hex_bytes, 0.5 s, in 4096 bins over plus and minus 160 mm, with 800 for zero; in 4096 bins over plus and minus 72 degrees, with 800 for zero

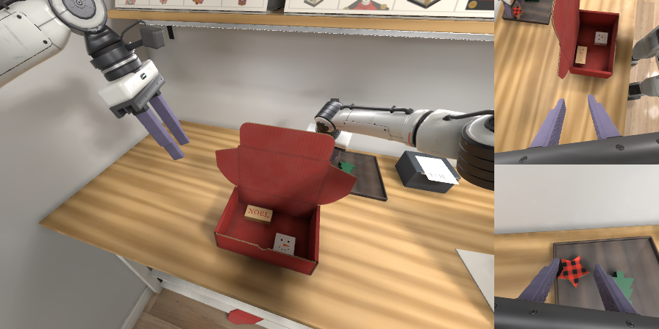R 289 460 578, 29 83 47, 85 0 -52, 68. L -152 264 355, 34 94 0, 0 0 -100, 44. Base. Head 0 42. Camera 493, 0 67 74, 100 0 0

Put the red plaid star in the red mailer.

7DF89182C800800800787800800800800800800A89800800800800800
